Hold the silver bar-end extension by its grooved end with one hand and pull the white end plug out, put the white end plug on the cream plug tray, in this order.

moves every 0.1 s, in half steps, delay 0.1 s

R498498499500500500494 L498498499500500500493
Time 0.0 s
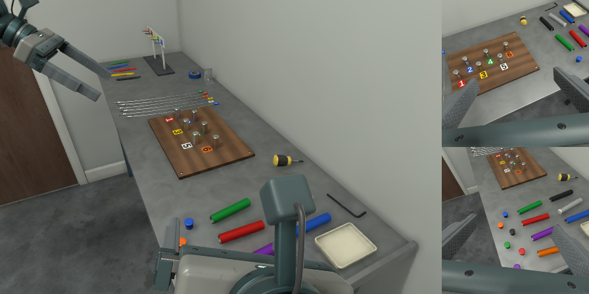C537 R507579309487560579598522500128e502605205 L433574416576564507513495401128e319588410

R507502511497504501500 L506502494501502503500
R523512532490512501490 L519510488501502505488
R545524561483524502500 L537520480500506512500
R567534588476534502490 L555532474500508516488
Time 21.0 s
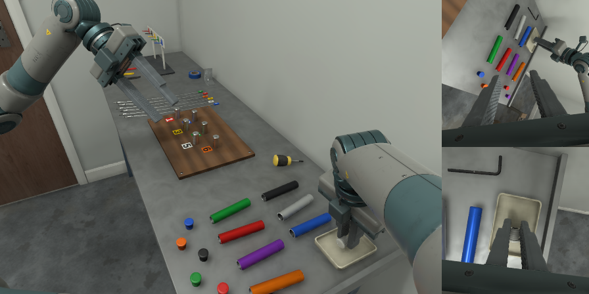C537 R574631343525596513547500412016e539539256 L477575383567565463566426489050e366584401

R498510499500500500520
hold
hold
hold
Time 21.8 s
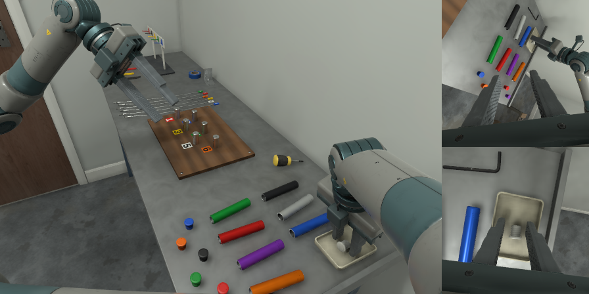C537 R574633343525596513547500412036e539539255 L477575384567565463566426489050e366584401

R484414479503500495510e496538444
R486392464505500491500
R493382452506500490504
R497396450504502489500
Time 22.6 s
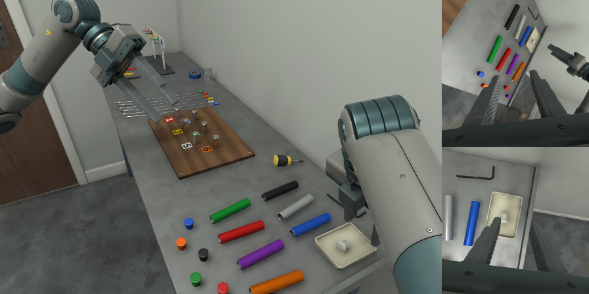C537 R572607333531593517547500412050e537559239 L477575383567565463566426489050e366584401

hold
hold
hold
hold
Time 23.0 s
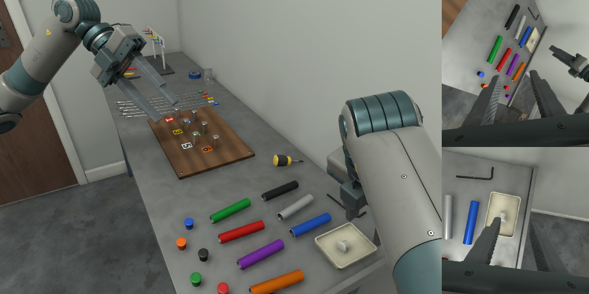C537 R572607333532593517547500412050e536560239 L477575384567565463566426489050e366584401

hold
hold
hold
hold
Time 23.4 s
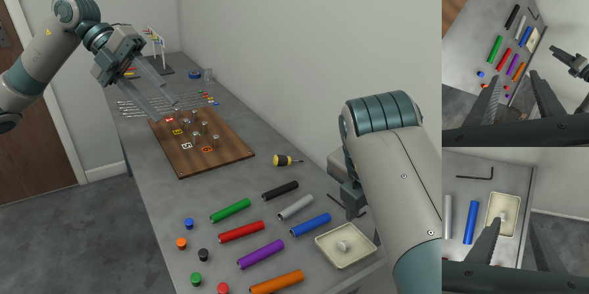C537 R572607333532593516547500412050e536560239 L477575383567565463566426489050e366584401

hold
hold
hold
hold
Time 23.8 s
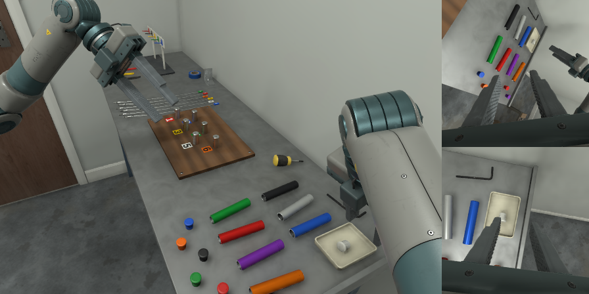C537 R572607333532593516547500412050e536560239 L477575383567565463566426489050e366584401

done
